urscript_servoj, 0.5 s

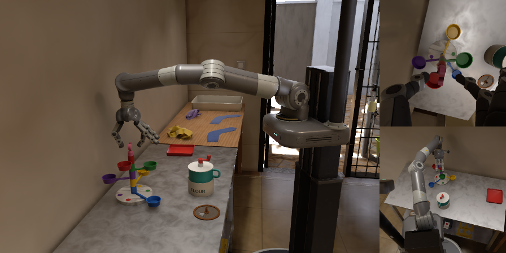R joints -12 70 -57 51 -97 -95 2, 785 -122 283, 0 1 -100, -100 6 0, 61, tips 0 -43 175, 30 125 157, 0 41 178, -30 122 160. Torso joints 912. Base. Camera 708 1321 802, -13 -94 -30, -99 15 -2
servoj([-0.2060, 1.2217, -0.9979, 0.8979, -1.6959, -1.6615, 0.0317])
rq_move(154)
set_thumb([0.000, -0.043, 0.175])
set_index([0.030, 0.125, 0.157])
set_middle([0.000, 0.041, 0.178])
set_ring([-0.030, 0.122, 0.160])
set_torso([0.912])
set_base([0.000, 0.000, 0.0000])

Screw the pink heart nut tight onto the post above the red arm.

servoj([-0.1940, 1.2133, -0.9657, 0.8853, -1.7350, -1.6555, -0.9384])
rq_move(153)
set_thumb([0.000, -0.044, 0.175])
set_index([0.030, 0.124, 0.156])
set_ring([-0.030, 0.126, 0.155])
set_base([0.000, 0.000, -0.0002])
